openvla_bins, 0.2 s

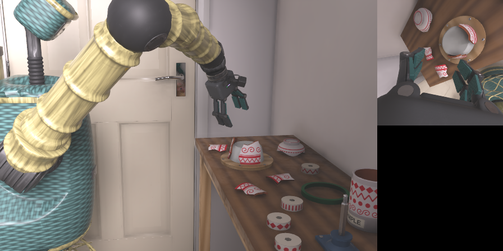R 142 -39 1346, 36 74 57, -64 64 -43, 76. Camera 459, 0 -97 -25

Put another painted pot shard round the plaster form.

116 125 149 95 111 82 173
